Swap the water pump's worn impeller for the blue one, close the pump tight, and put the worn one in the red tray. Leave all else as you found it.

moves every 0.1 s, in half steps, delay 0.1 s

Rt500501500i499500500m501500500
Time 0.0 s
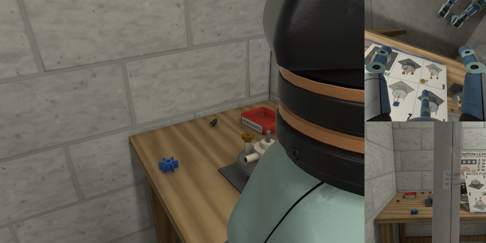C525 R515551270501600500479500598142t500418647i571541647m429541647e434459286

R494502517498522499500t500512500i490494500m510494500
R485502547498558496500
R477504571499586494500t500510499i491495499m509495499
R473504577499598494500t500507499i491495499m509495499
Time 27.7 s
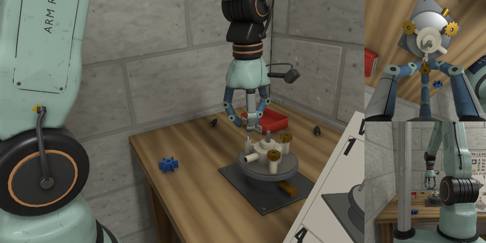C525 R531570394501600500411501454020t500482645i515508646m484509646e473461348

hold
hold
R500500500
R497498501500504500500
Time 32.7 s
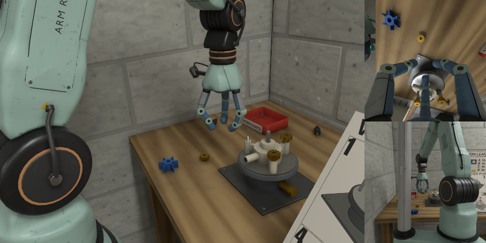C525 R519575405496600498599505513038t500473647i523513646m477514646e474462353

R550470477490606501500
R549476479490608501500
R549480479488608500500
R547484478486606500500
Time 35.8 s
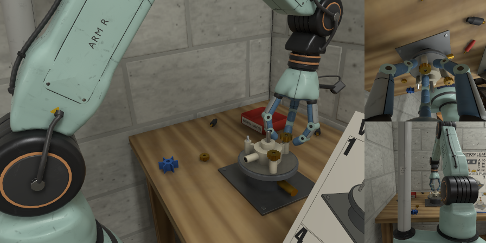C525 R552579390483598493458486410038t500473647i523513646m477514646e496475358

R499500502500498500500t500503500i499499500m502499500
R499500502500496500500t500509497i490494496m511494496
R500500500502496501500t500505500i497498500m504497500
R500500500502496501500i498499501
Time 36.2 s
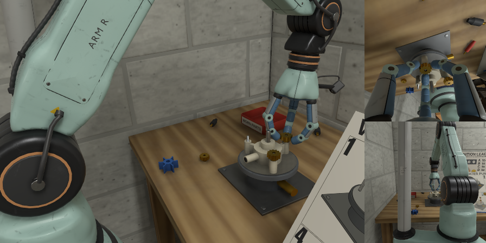C525 R552579390483598493460486410024t500480645i518510645m483510645e496475358

R500500500500494500500t500499500i499500500m501499500
R500502500502488501500t500508495i489494494m512493493
R500502500508452505500t500516491i480488487m521488486
R500500500515414507500t500518491i478487486m523487485
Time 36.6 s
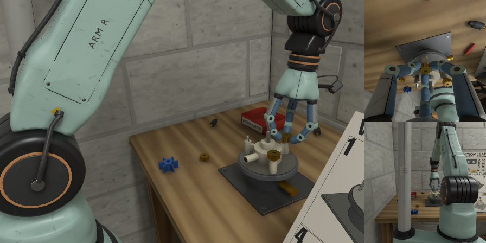C525 R552580390483598493476489404020t500482645i516510644m484508645e497475358

R500498500519396507500i480487488m522489486
R500498500521392508500m523489486
R500498500520392510500
R500498500518390509500
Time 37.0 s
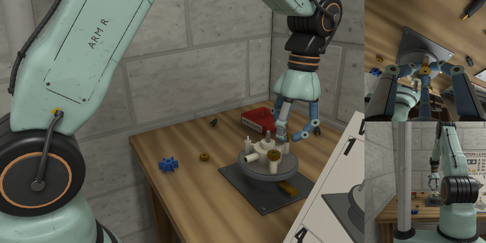C525 R552580390483598493544501410020t500482645i515510644m484508645e496475358

R499498502518392509500
R499498502520392510500i482487489
R499498502520390510500
R499498502520392510500
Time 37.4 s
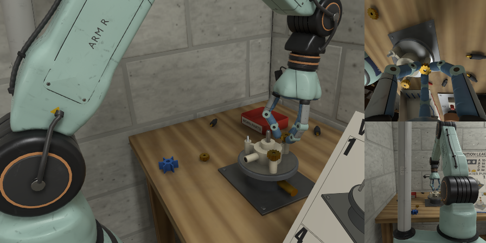C525 R552579390483598493595514471020t500482645i515510644m484507644e496475358

R499500502520392510500t500517490i483487489m524491485
R499500502520392510500
R499498502518392509500m523491487
R499498502518390509500
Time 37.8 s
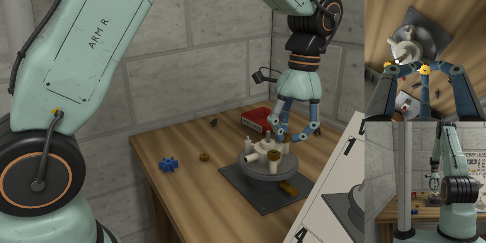C525 R552579390483598493584518550019t500482645i516509644m486508643e496475357

R498498503520392510500t500518490i481488489m521491489
R499498502519392512500
R497500501517392511500
R496500502518390509500i479488487m519490489
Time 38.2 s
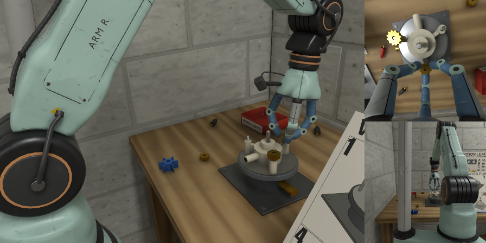C525 R552579390483598493510509599019t500482645i517508646m487509643e496475358

R496498502520392510500
R497500501519392512500
R497500501519390512500
R497500501518390509500
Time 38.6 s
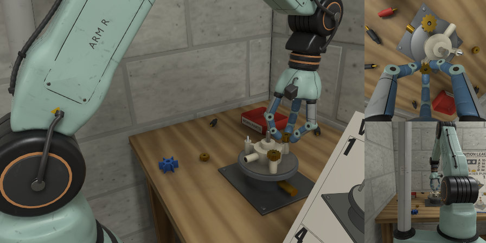C525 R552579390483598493442496582019t500483645i517509646m487509643e497475358

R498500499518392509500i478488486
R497500498520392510500
R498500499520392510500
R498500499518398509500t500516492i478487485m520488488
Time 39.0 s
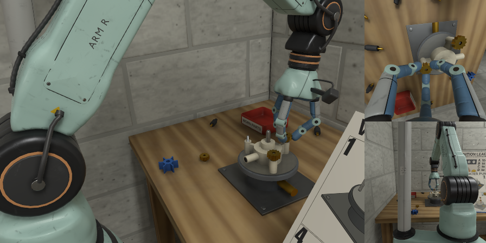C525 R552579390483598493401483503019t500484644i517510646m486510644e496475358

R498500499510436506500
Rt500515492m521487486
R498500499
R498500499500500500500
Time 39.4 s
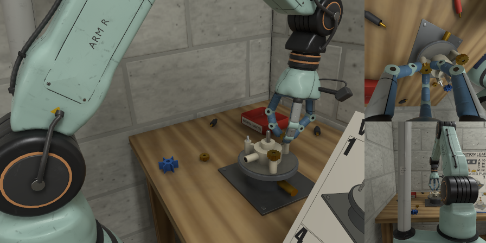C525 R552579390483598493405482474019t500484644i517510646m486510645e496475358

hold
Rt500511495i483490490m516490490
R498498499t500504498i494496497m506497497
R498494499497508501500t500499500i501500500m499501500
R500488500492546497500t500498500i502501500m498501500
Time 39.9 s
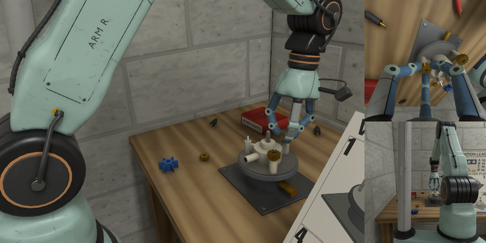C525 R552579390483598493405482474020t500483644i517510646m485510645e496475358

R502482501485584493500m499501500
R502486501481604493500
R502496501481608493500
R502500501482608491500t500498501i502501500m497501501
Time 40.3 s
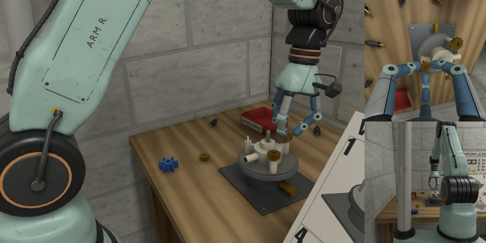C525 R552576390483598493405485527024t500481644i519511646m484511645e496474357

R500500500480608490500t500497502
R500500500481608493500t500496502i502501501m496501501
R500500500481608493500
R500500500479608492500t500498501
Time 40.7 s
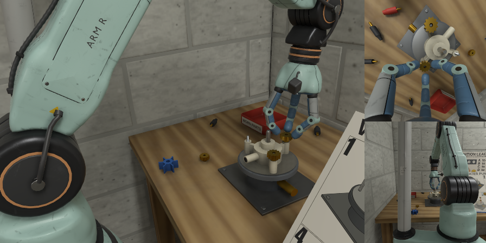C525 R552576390483598493453498589029t500478646i520512646m481512646e496474357

R500500500480608490500
R500500500482608491500
R500500500482608491500t500499500
R500500500482608491500
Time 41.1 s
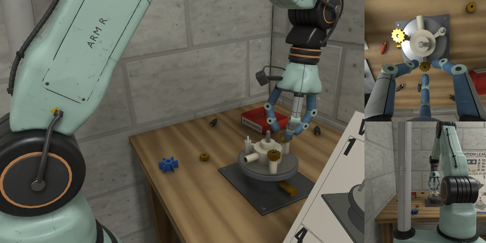C525 R552576390483598493533513594032t500476647i521512647m479512646e496474357

R500500500482608491500
R500500500481608493500
R500500500481608493500
R500500500482608491500
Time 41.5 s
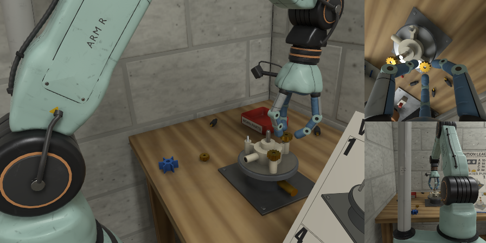C525 R552576390483598493590519539033t500475647i521512647m479512646e496474357

R500500500480608490500
R500500500479606492500
R500500500481608493500
R500500500482608491500
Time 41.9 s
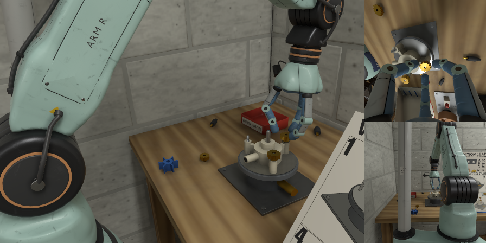C525 R552576390483598492590513459033t500475647i521512647m479512646e496475357

R500500500480608490500
R500500500480608490500
R500502500482608491500
R498504499482608491500
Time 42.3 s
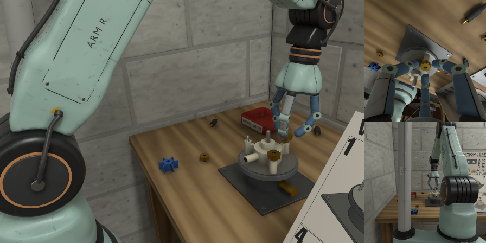C525 R552576390483598493523497403033t500475647i521512647m479512646e496474357

R498508499479608492500
R498512499479608492500
R498514499482600491500
R498510499490564494500
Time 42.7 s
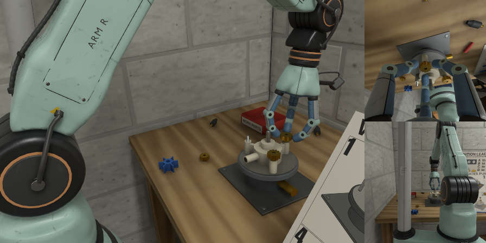C525 R552578390483598492454485412033t500475647i521512647m479512646e496475358

hold
hold
hold
R499500502500498500500t500505500i495497500m503498501
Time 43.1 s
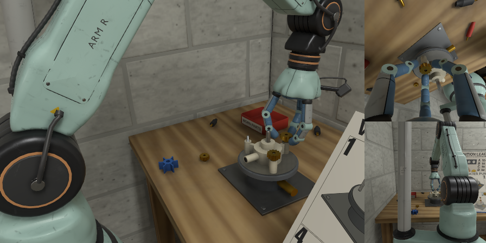C525 R552579390483598493431483429033t500475647i521512647m479512646e496475358

R499500502500496500500
R500500500502496501500t500505500i495497500m504498500
R500500500502488501500t500505500i499500500m505497500
R500500500508448505500t500505498i492496496m507496497
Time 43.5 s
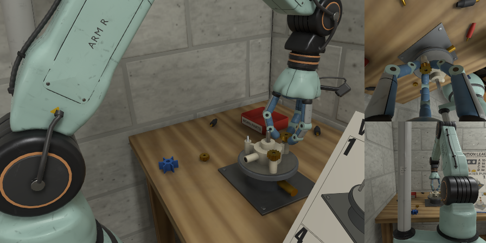C525 R552579390483598493434483427024t500480647i518510647m483510647e496475358

R500500500516408508500t500510495i486491492m512493493
R500500500521388508500t500513493i482488489m517491490
R499500502521384508500t500515492i481487488m519490488
R499500502520384510500t500516492i479485487m522489487
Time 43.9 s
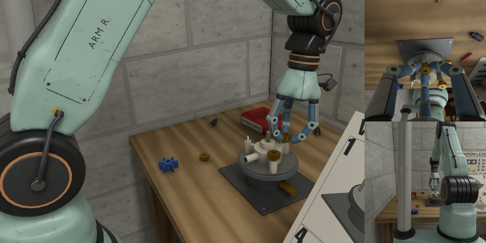C525 R552579390483598493495492400020t500482646i515510646m484508646e496475358

R499498502520386510500t500518490i478484485m524488484
R499498502521384511500i477483484m525488483
R499498502521382511500t500519490i478483485
R499498502520386510500
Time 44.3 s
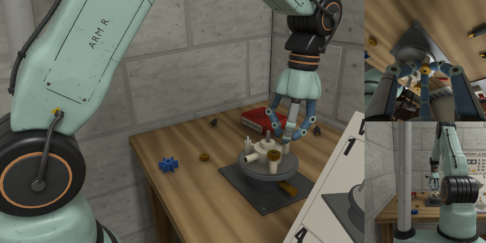C525 R552579390483598493573507432019t500482646i514510645m484508646e496475358

R499498502521384511500
R499498502521384511500
R499498502521384511500t500519489i479483486m525490484
R496498502520384510500
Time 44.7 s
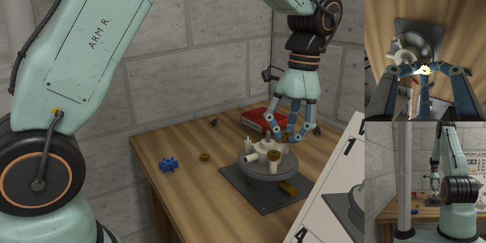C525 R552579390483598493598518512019t500482646i515509645m484507645e496475358

R496498502520384510500
R496498502521384511500t500520488i478484485m524491486
R496498502520384513500
R496498502520382510500
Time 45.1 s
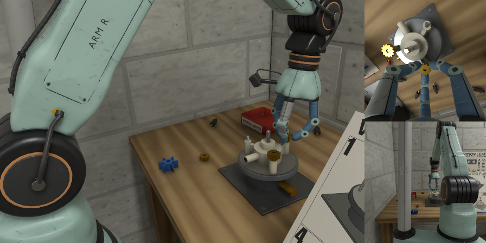C525 R552579390483598493552515584019t500482646i516508646m486508644e496475357

R496498502520384510500m522490488
R496498502520384510500
R497498501519384512500i475485484m521489489
R496498500519384512500
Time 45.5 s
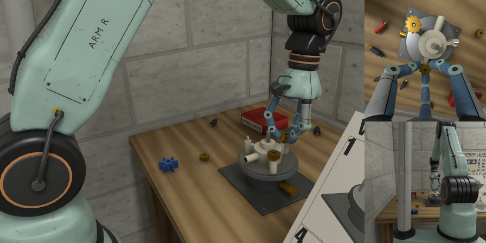C525 R552579390484598493468502595019t500482645i517508647m487509644e496475358

R496498500520384510500i474485482m520488488
R497500501520384510500
R497500501520384510500
R497500501519384512500
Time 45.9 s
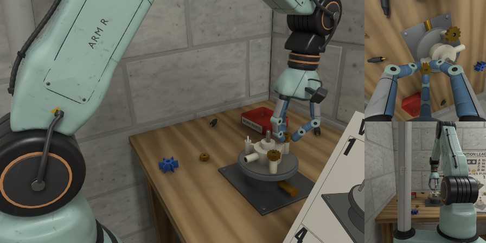C525 R552579390484598493404486526019t500483645i517509647m486509645e496475358

R497500501517394511500
R497500501512432507500
Rt500517491i474483481m522487486
hold
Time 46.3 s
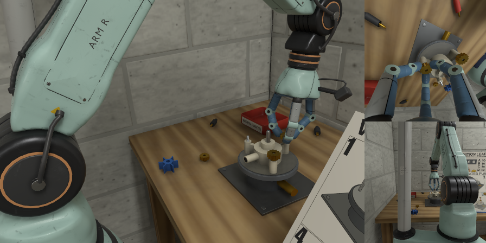C525 R552579390483598493405482474019t500483644i517509647m486509645e496475358

hold
R498498499t500509496i486491492m512493494
R498494499498508499500t500501500i499500500m501500500
R500488500492546497500t500498500i502501500m498501500
R502482501484586495500t500497500i503502500m497502500
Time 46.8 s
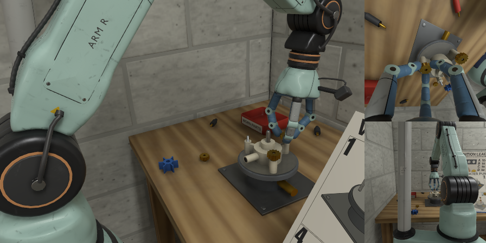C525 R552578390483598493404482480022t500481645i518510648m485510646e496475358

R502484501481604493500m498501499
R502494501482606491500
R500500500482608491500t500499500i502502499m497501500
R500500500479610492500t500498501m497501501
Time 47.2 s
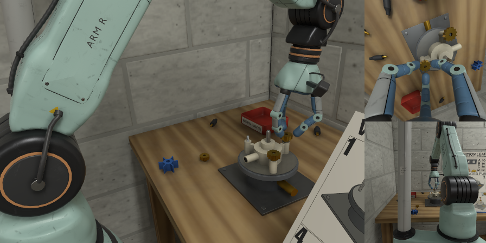C525 R552576391483598493417489554027t500479645i520511647m483511645e496474357

R500500500479608492500t500497501m497501501
R500500500482606491500
R500500500482608491500t500498501
R500500500481608493500
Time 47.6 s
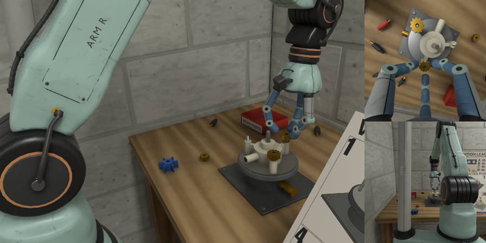C525 R552576390483598493482504598032t500476646i521513646m480512646e496474357

R500500500481608493500
R500500500480610490500
R500500500480608490500
R500500500482606491500
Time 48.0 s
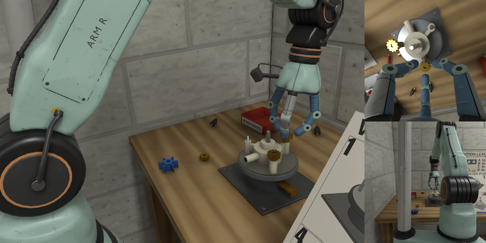C525 R552576390483598492559516579033t500475647i521513646m479512646e496474357

R500500500482608491500
R500500500482608491500
R500500500481608493500
R500500500481608493500
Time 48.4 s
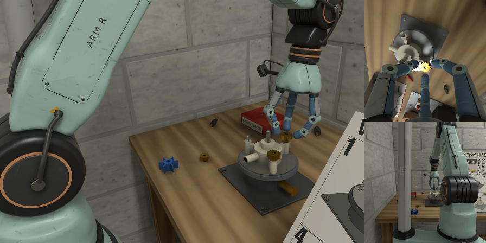C525 R552576390483598493598518509033t500475647i521513646m479512646e496474357

R500500500482608491500
R500500500480608490500
R500500500480608490500
R500500500482606491500
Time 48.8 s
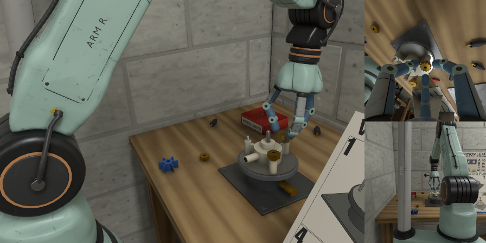C525 R552576390483598493574508433033t500475647i521513646m479512646e496474357

R500500500482608491500
R500500500481608493500
R500504500481608493500
R498508499480608490500
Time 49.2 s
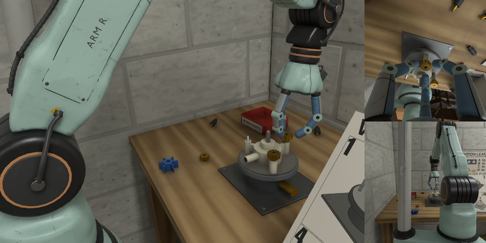C525 R552576391482598493503493400033t500475647i521513646m479512646e496474357

R498514499480608490500
R498514499482602491500
R498510499489564495500
hold
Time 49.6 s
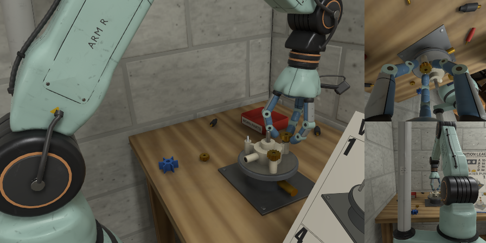C525 R552579390483598493434483427033t500475647i521513646m479512646e496475357

hold
R500500500500500500500
hold
Rt500505500i496497500m504498500
R500500500500498500500
R500500500500496500500t500505500i496497500m504497500
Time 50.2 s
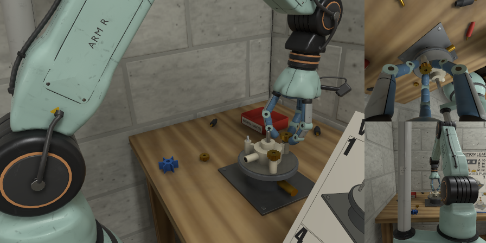C525 R552579390483598493431483429029t500478647i520511647m481511646e496475358

R499500502500494500500t500505500i496498500m504497500
R499502502502488501500t500501500i499500500m500499500
R498500499510450504500t500508496i489494495m509494495
R498500499516408508500t500516491i480488487m519489488
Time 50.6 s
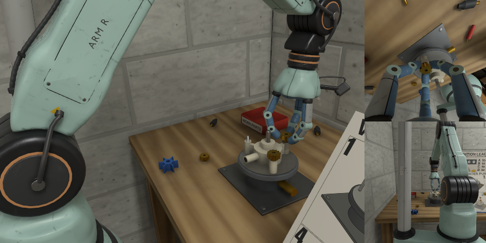C525 R552579390483598492439484423023t500481647i518511647m483509647e496475358

R500500500520388510500t500521488i475484482m525487483
R500500500520386510500i476484484
R499498502520384510500i477484485
R499498502521384511500i478484485m525488484
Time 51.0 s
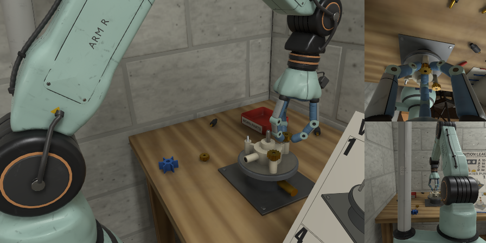C525 R552579390483598492516495401019t500483646i515510645m484508646e496475358

R499498502521386511500
R499498502521384511500
R499498502521384511500
R499500502521384511500i479483486m526489484
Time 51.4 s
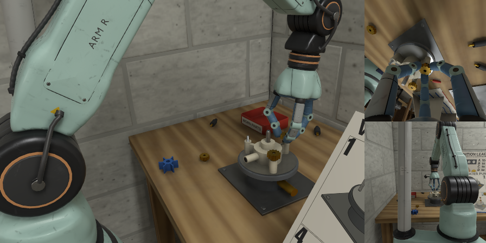C525 R552579390483598492585511449019t500483646i514510645m484508646e496475358

R499500502521384511500
R499500502521384511500
R499500502520384510500
R499500502520384510500
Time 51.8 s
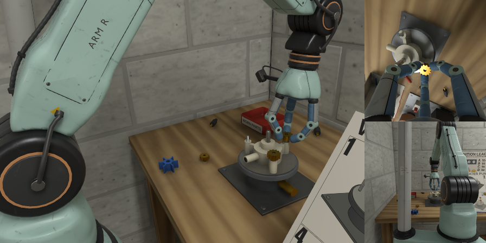C525 R552579390483598492588518544019t500482646i515509645m485507645e496475358

R498498503521384511500m525491486
R496498502521384511500
R496500502520386510500
R496500502520384510500i477485484m522490487
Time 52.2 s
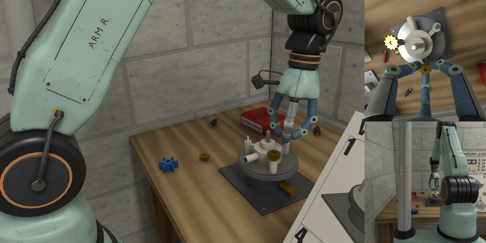C525 R552579390484598493522511597019t500482646i517508646m487509644e496475357

R496500502519384512500
R494500501519384512500i475486483m521489488
R494500501519384512500
R496500500521382511500
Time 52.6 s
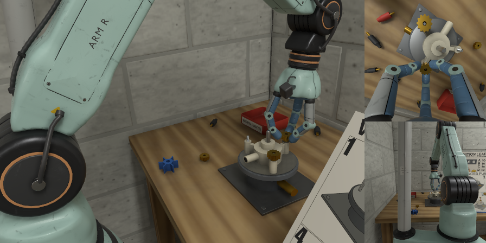C525 R552579390484598492440496580019t500483646i517508646m487509644e496475358

R496500500521382511500
R496500500520386510500
R497500501519386512500
R497500501517390511500i474484482m522487486
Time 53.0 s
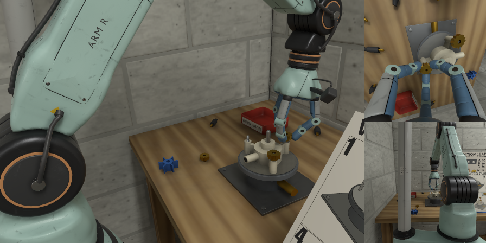C525 R552579390484598493402485516019t500483645i517509646m486510645e496475357

R496500500512432507500
R496500500505476503500
hold
hold
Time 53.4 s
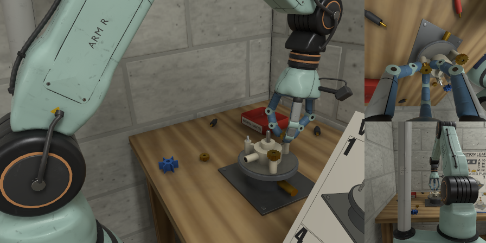C525 R552579390483598493405482473019t500484645i517509646m486510645e496475357

R498498499t500513494i480488487m517489490
R498494499497508501500t500505498i493496496m506496497
R500486500492546497500t500499500i501500500m499501500
R502480501484586495500t500497500i503502500m498502500
R502484501481604493500m497502500
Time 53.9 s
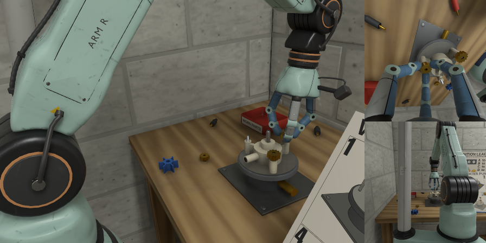C525 R552578390483598493402482487022t500482646i518509647m485510646e496474357

R500494500479608492500
R500500500482610491500t500498500i502502500m497501500
R500500500482610491500t500497501m497500500
R500500500481608493500t500497501
